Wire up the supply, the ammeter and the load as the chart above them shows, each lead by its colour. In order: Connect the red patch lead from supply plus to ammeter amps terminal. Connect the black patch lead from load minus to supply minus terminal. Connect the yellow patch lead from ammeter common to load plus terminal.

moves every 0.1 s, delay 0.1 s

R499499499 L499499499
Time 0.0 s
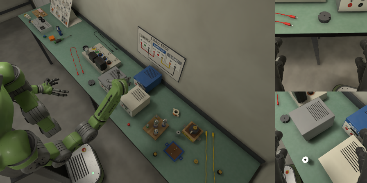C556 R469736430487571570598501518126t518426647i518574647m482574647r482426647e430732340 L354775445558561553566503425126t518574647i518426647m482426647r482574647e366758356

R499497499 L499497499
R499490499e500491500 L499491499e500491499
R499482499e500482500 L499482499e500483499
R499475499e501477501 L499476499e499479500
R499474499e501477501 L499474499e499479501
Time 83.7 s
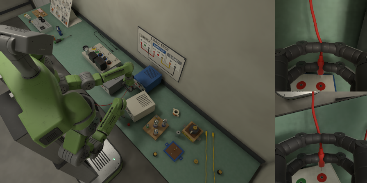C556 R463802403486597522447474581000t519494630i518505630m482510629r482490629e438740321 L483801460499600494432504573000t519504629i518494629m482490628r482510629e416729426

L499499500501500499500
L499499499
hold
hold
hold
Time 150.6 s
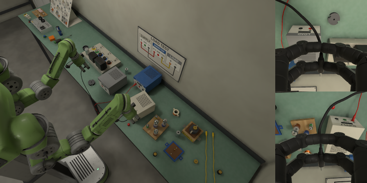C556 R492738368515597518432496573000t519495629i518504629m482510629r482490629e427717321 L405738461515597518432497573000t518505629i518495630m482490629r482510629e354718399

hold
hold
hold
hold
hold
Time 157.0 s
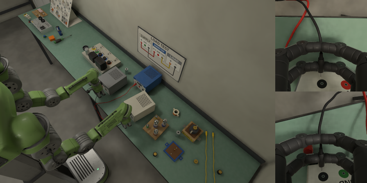C556 R476803386492599511447487584000t519495629i518504629m482510629r482490629e425739326 L423802446503600497433504574000t518505630i518495630m482490630r482510630e361738398

hold
hold
R500500500
hold
L500499500
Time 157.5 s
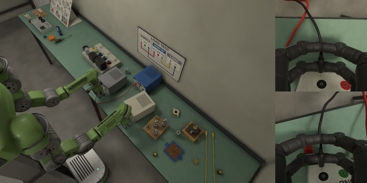C556 R476802386493599511447487584000t519495629i518504629m482510629r482490629e424739326 L423802445503600497433504574000t518505630i518495630m482490630r482510630e361738399

L501497501
L502496502500499500500
L502496503
L502497504
L503498504
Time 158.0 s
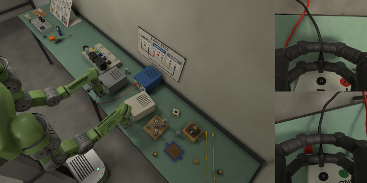C556 R476802386493599511447487584000t519495629i518504629m482510629r482490629e424739326 L423801446503600497432504574000t518505630i518495630m482490630r482510630e362737400

L503500503
L504500503
L503501503
L502502502
L503502502
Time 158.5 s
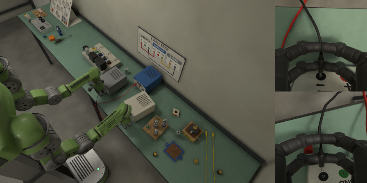C556 R476802386493599511447487584000t519495629i518504629m482510629r482490629e424739326 L426801449503600497433504574000t518505630i518495630m482490630r482510630e364737402

L504500503
L503499503
L504498503
L504498503
L505498503
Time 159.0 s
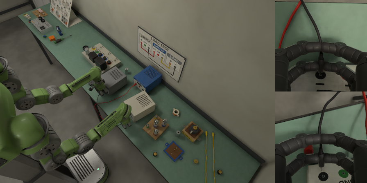C556 R476802386493599511447487584000t519495629i518504629m482510629r482490629e424739326 L427802450502600497432504574000t518505630i518495630m482490630r482511630e366736403

L505497504r500466469
L505496504
L506496505501499499500
L508495506i500534466
L509495507
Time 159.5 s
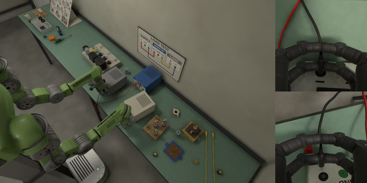C556 R476802386493599511447487584000t519495629i518504629m482510629r482490629e424739326 L428802451502600497432504573000t518505630i518495630m482489630r482510630e367735404

L508495506
L500500500500500500500
L499499500500500499500t500477479
hold
hold
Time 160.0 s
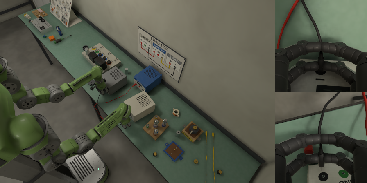C556 R476802386493599511447487584000t519495629i518504629m482510629r482490629e425739326 L429802452502600497432504573000t518505630i518495631m482489630r482510630e368735405

hold
hold
L500498500
L499498500
L498499499m500534468
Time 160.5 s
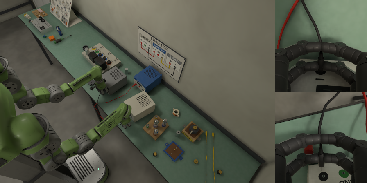C556 R476802386493599511447487584000t519495629i518504629m482510629r482490629e424739326 L429802452503600497432504573000t518505630i518495631m482489630r482510630e368735405

hold
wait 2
R500498500
R501497501
R503497502500499500500
R503497503
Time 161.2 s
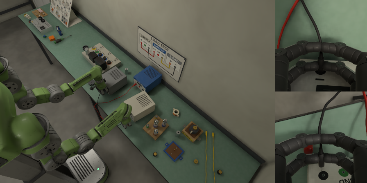C556 R477802386493599511447487584000t519495629i518504629m482510629r482490629e425738326 L429802452503600497432504573000t518505630i518495631m482489630r482510630e367735404

R503498503
R503500502
R503501502
R503502502
R503502502
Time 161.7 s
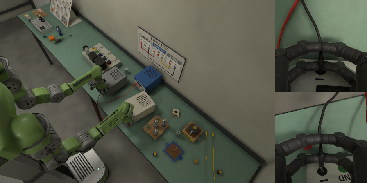C556 R479802388493599511446487583000t519495629i518504629m482510629r482490629e427738328 L429802452503600497432504573000t518505630i518495631m482489630r482510630e367735404

R503500502
R504499502t500522481
R504499502r500532472
R505499503
R506499503
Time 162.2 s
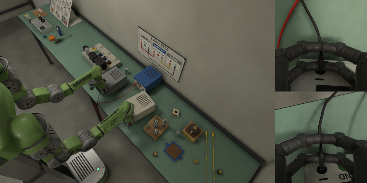C556 R480802389493599511446487583000t519495629i518504629m482510629r482490629e429737329 L429801452503600497432504573000t518505630i518495631m482489630r482510630e367735404

R506498503
R506497504
R508497505
R509496505
R500500499500500500500 L500500500
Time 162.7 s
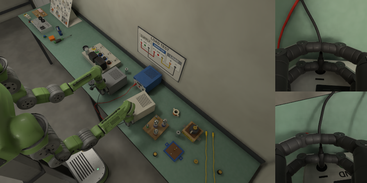C556 R481803390493599510446487583000t519495629i518504629m482510629r482490629e430737331 L429801452503600496432505573000t518505630i518495631m482489630r482510630e368735405

R497501497500500500500
L500499499
L500499500
hold
hold
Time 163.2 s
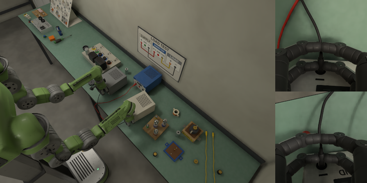C556 R482802390493599511446487583000t519495629i518504629m482510629r482490629e430737331 L429802452503600497432504573000t518505630i518495631m482489630r482510630e367735404

hold
hold
R497500498
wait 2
R498501498i500469470m500468472 L499500499t500478480i500534466m500534469r500467469
Rt499515487i500476480m500475481r500525481 Lt500488494i500524486m500524487r500476487
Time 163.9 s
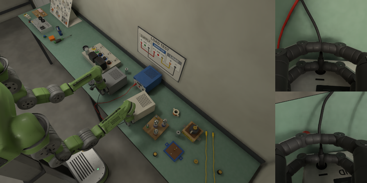C556 R482802390493599511446487583000t519495629i518504629m482510629r482490629e430737331 L429802452503600497432504573000t518505630i518495631m482489630r482510630e367735404

Rt499501497i500495495m500491495r500508495 L498500498t500514512i500489512m500492512r500509512
R498500498t500490501i500511501m500505501r500495501 Lt500544516i500458515m500461516r500539516
R499499498t500488502i500514502m500508502r500493502 L499502498t500548511i500449511m500457512r500543512
R498497498500500500500t500489502i500515503m500508502r500493502 L500497500t500532504i500459504m500464504r500536504
R497487497501498498500t500495501i500507501 L496485499501498499500t500510500i500484500m500486500r500514500
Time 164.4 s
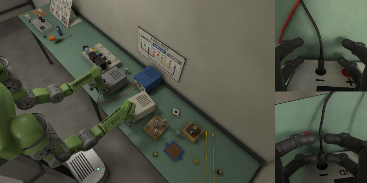C556 R482802390493599510446487583014t519484630i518514630m482515630r482485630e430737331 L429801451503600497432504573078t518549646i518454647m482455647r482545647e367735404

R495476494503495495500t499500500i500501500m500501500r500499500 L491474499502494497500i500497500
R493468493506489488500t500502500 L485465502507486492500
R493463493508484481500 L479461505511479488500i500501500m500501500
R493457495508479478500m500499500 L475460508513475483500
R494455497505475479500 L473460511513474481500
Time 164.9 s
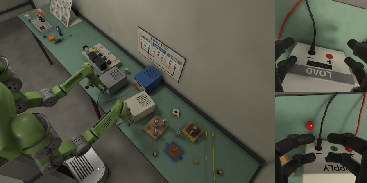C556 R480787388511597521429493570018t519483631i518517630m482518631r482483631e421738322 L422785454516598511417507556090t518553647i518446647m482447646r482554646e357736397

R495454498500474484500 L470463515509474485500
R494455498496474489500 L467466519504473489500
R490463495494476492500 L463473522499473493500
R487472493494481493500 L459479523496474496500
R490484494497489496500 L456484524495473499500
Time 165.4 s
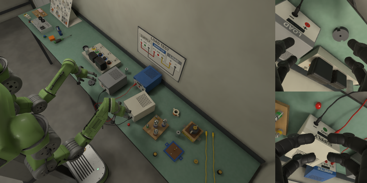C556 R476764386524593527406515530018t519483631i518517630m482517631r482483631e414737317 L404767464526591532403524511090t518553647i518447647m482447646r482554646e344736386

R495494497499496499500 L454488524495473500500
L454491523496473500500
L456494522496474498500
L461495520497478497500
L468496517499482496500e498500506
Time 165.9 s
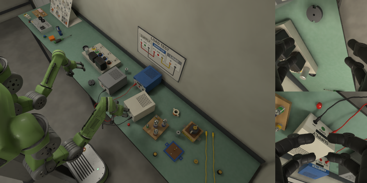C556 R474761385524593527405518524018t519483631i518517630m482517631r482483631e413736316 L380762476513594533411526462090t518553647i518447647m482447646r482554646e343732390

L481497509500490497500e499501503
Le500501501
hold
hold
L500499499
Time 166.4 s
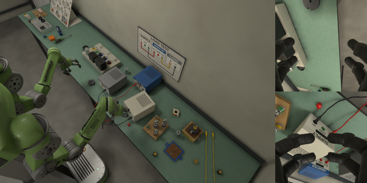C556 R474761385524593527405518524018t519483631i518517630m482517631r482483631e413736316 L373761480512593534417529451090t518553647i518447647m482447646r482554646e342732391

hold
hold
L500499499500499500500
hold
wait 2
B502497500
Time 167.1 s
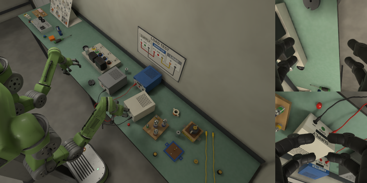C556 R474762385524593527405518524018t519483631i518517630m482517631r482483631e413736316 L373761480512593534418528451090t518553647i518447647m482447646r482554646e342732391

B505492500
B509487500
B512481500
R504501498 B516475500
B519470500
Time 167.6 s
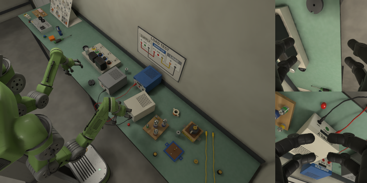C556 R480761383524593527405518524018t519483631i518517630m482517631r482483631e419736315 L379761479512593534418529451090t518553647i518447647m482447646r482554646e349732390

B523466500
L501500499 B526461500
B528457500
B530453500
B533450500
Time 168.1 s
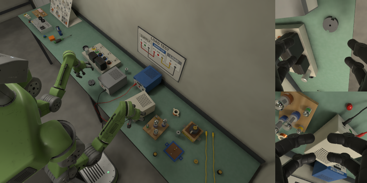C556 R503761378524593527405518524018t519483631i518517630m482517631r482483631e442736309 L402761473512593534418528451090t518553647i518447647m482447646r482554646e371732384

B535447500
B537444500
B538443500
B539441501
B539440501
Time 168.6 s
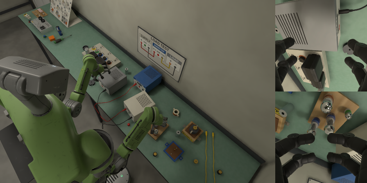C556 R537761369524593527405518524018t519483631i518517630m482517631r482483631e476736301 L436761464512593534418528451090t518553647i518447647m482447646r482554646e405732376

B540439500
B540439500
B539440500
B539441500
B538442500
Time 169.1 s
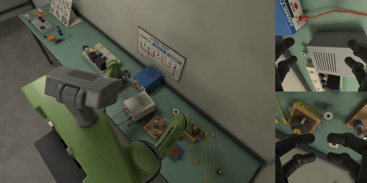C556 R576762360524593527404517524018t519483631i518517630m482517631r482483631e514736291 L474761455512593534418528451090t518553647i518447647m482447646r482554646e443732366

B536444500
B534447500
B533450500
B531454500
B528457500
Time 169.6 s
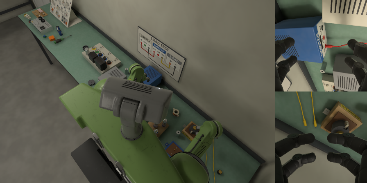C556 R610762351524593527404517524018t519483631i518517630m482517631r482483631e549736282 L509761446512593534418528451090t518553647i518447647m482447646r482554646e478732357

B525461501
B523466501
B520471500
B516476500
B512481500
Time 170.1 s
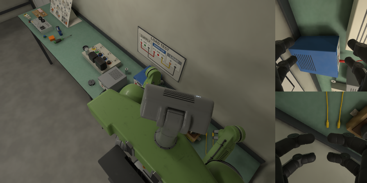C556 R634762345524593527404517524018t519483631i518517630m482517631r482483631e572736277 L533761440512593534418528450090t518553647i518447647m482447646r482554646e502732352

B508487500
B505492500
hold
hold
hold
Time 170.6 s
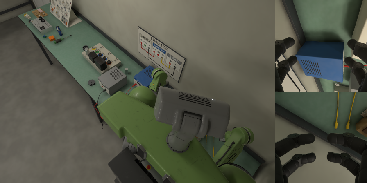C556 R641762343524593527404517524018t519483631i518517630m482517631r482483631e580736275 L540761438512593534418528450090t518553647i518447647m482447646r482554646e509732350

hold
hold
hold
hold
hold
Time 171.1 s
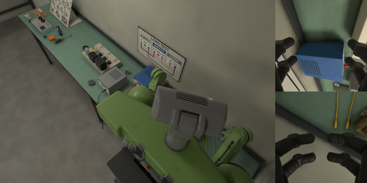C556 R641762344524593527404518524018t519483631i518517630m482517631r482483631e580736275 L539761439512593534418528450090t518553647i518447647m482447646r482554646e509732350

hold
R498512504 L500510505500499500500
R497526510499500501500 L502521511500497500500
R497534519500500501500 L505526519501496501500
R496536526500499502500 L506526526503495501500
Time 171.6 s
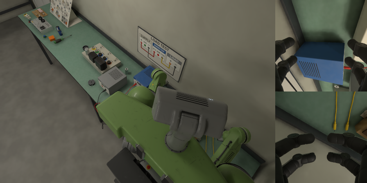C556 R640767346523594526404517524018t519483631i518517630m482517631r482483631e580738275 L540766441511594534419528449090t518553647i518447647m482447646r482554646e509733351

R495539528496499506500 L506528529503495501500
R496541527490499509500 L506531527501495502500
R497543521484500513500 L506537522496494508500
R498542514482500515500 L504541516492492514500
R499535507488500510500 L502539513492492516500
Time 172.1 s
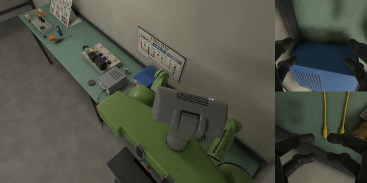C556 R638790359509599512402507521018t519483631i518517630m482517631r482483631e588738289 L543783455501594533423522441090t518553647i518447647m482447646r482554646e514735363

R500527502495500504500 L499535510493493515500
R499515498 L496528505496496509500
L494521502
L495511500501500500500
hold
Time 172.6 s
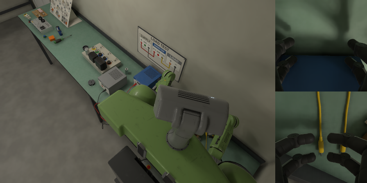C556 R638802361500600500402500521018t519483631i518517630m482517631r482483631e594736297 L542802461479595522427499432090t518553647i518447647m482447646r482554646e522733377

hold
hold
L501499499
hold
L500498498
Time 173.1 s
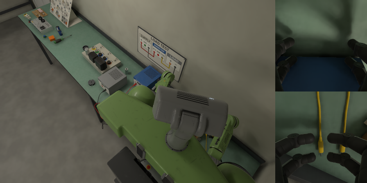C556 R638802361500600500402500521018t519483631i518517630m482517631r482483631e594736297 L541803461479595523427500432090t518553647i518447647m482447646r482554646e522733377

R500499498
hold
L500499498
hold
hold
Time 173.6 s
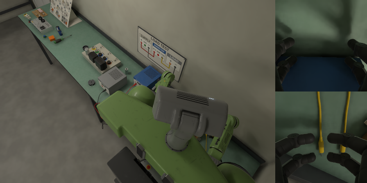C556 R638802361500600500402500521018t519483631i518517630m482517631r482483631e594736297 L541802460479595523427500432090t518553647i518447647m482447646r482554646e522733376

L497499503
L493499507500500501500
L491499508
L491499508
L492499508
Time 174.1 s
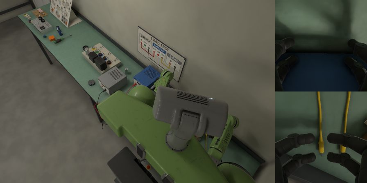C556 R638802361500600500402500521018t519483631i518517630m482517631r482483631e594736297 L539802463479595522427500432090t518553647i518447647m482447646r482554646e522733379

L489498510r500499501
L486498514r500498501
L483498517m500499501
L480499519r500497501
L478499521m500498501
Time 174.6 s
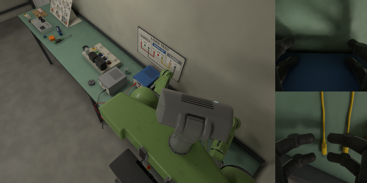C556 R639802360500600501402500521018t519483631i518517630m482517631r482483631e594736297 L538802465480596521426499432090t518553647i518447647m482448646r482555646e522732381

L477499523r500496501
L478499523
L481498519
L485498514
L492498508r500497501
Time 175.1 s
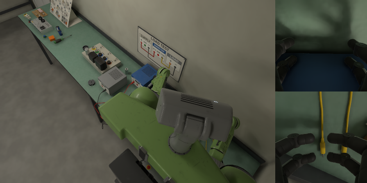C556 R638802361500600501402500521018t519483631i518517630m482517631r482483631e594736298 L534802469480596521427499432090t518553647i518447647m482446647r482553646e521731384

L498498501
L504498494
L509498488m500501500
L509499489r500500499
Lm500501500r500502499
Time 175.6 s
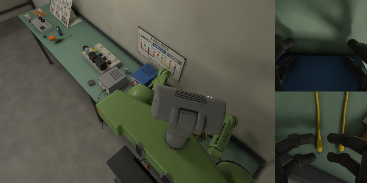C556 R637802362500600500402500520018t519483631i518517630m482517631r482483631e593736298 L535803467479595522427499432090t518553647i518447647m482446647r482551647e521732381

hold
Lr500502500
hold
hold
hold
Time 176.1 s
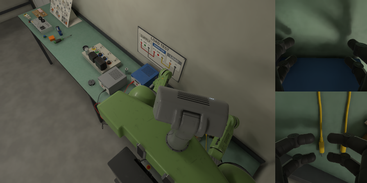C556 R638802361500600500402500521018t519483631i518517630m482517631r482483631e594736297 L537802466478595522427499432090t518553647i518447647m482446647r482553647e522732381

L499500499
L499499499
hold
hold
hold
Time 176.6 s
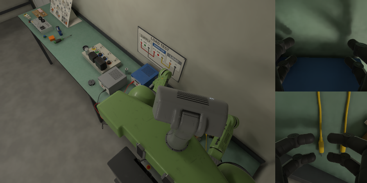C556 R638802361500600500402500521018t519483631i518517630m482517631r482483631e594736297 L536802466479595522427499432090t518553647i518447647m482446647r482553647e521732381

R499506499
R499514498
R500516498500499500500
R500515499
R500513498500500500500
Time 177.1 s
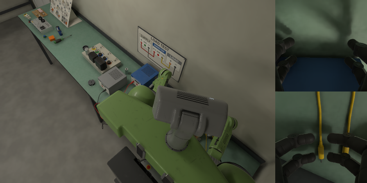C556 R638807361500600500402500520018t519483631i518517630m482517631r482483631e594737298 L536802466479595522427500432090t518553647i518447647m482446647r482553647e521732381

R500510498
R500505499
hold
hold
Rt500504500i500495500m500495500r500505500
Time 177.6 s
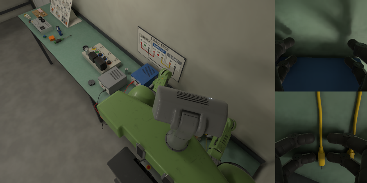C556 R638811361500600500402500520018t519483631i518517630m482517630r482483630e594738298 L536802466479595522427500432090t518553647i518447647m482446647r482553647e521732381

hold
Rt500504500i500495500m500495500r500505500
Rt500503500i500495500m500495500r500505500
Rt500503500i500495500m500500501r500500501
Rt500503500i500495500
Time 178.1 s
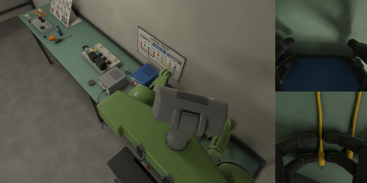C556 R638811361500600500402500520006t519489631i518511630m482512631r482488631e594738298 L536802466479595522427500432090t518553647i518447647m482446647r482553647e521732381

Rt500504500i500495500m500501500r500499500
Rt500504500i500495500
Rt500504500i500495500
Rt500505500i500494500
Rt500504496i500492495m500493496r500507496
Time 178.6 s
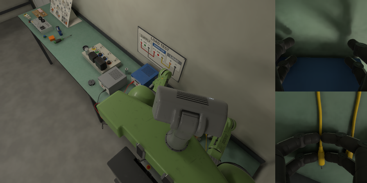C556 R638811361500600500402500520000t519492632i518507632m482513631r482487631e594738298 L536802466479595522427500432090t518553647i518447647m482446647r482553647e521732381

Rt500514489i500478483m500478486r500522486
Rt500522479i500468468m500469473r500532473
Rt500524478i500466465m500467470r500533470
R499498498t499523480i500467467
R499493498t498521482i500469470m500468471r500533471
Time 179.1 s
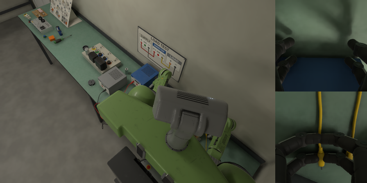C556 R638811361500600500402500520000t520495628i518504628m482509629r482489629e594738298 L536803466479595522427499432090t518553647i518447647m482446647r482553647e521732381

R500486499
R500479499t500522481
R500481499
hold
Ri500468468
